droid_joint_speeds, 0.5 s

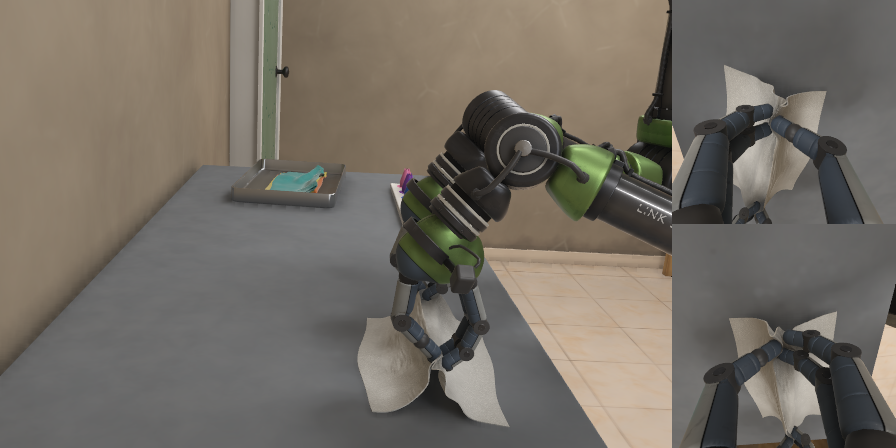R joints -28 -8 119 -20 -76 -151, 430 -73 62, 0 0 -100, -100 4 0, 0, tips 0 -11 143, 12 8 142, -12 -1 145. L joints -20 -9 119 -16 -72 -157, 451 120 62, 2 0 -100, 100 7 2, 0, tips 0 -5 140, 12 -20 145, -12 -19 145. Torso joints 675. Base. Camera 559 787 397, 0 -96 -28, -100 -2 5

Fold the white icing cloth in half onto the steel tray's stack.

[0.03, 0.21, 0.27, 0.02, -0.42, -0.18, 1.00, 0.000, 0.000, 0.000, 0.000, 0.000, 0.000, 0.000, 0.000, 0.000, 0.00, 0.20, 0.29, 0.01, -0.44, -0.13, 1.00, 0.000, 0.000, 0.000, 0.000, 0.000, 0.000, 0.000, 0.000, 0.000, 0.000, 0.000, 0.000, 0.000]
